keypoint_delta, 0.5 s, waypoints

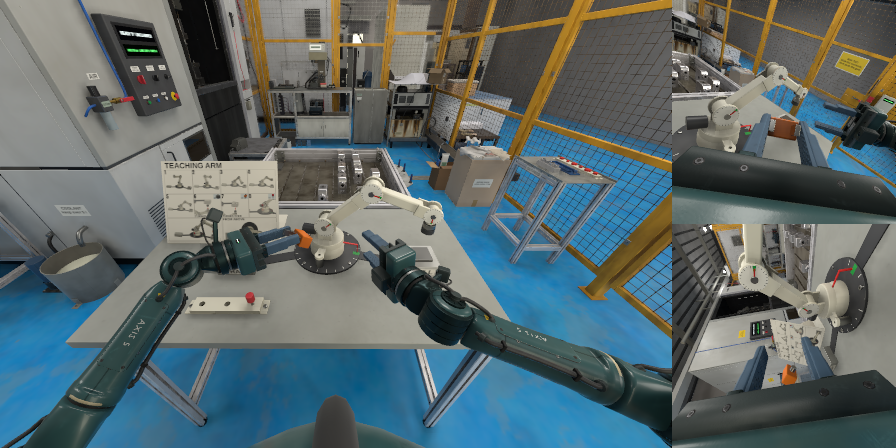R 73 340 384, -43 12 90, 12 99 -7, 48. L -105 326 405, 84 4 54, 54 -15 -83, 37. Base. Head 0 36. Camera 571, 0 59 81, 100 0 0

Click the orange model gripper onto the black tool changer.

R468504484507461492461459492 L541512528496451476545434419
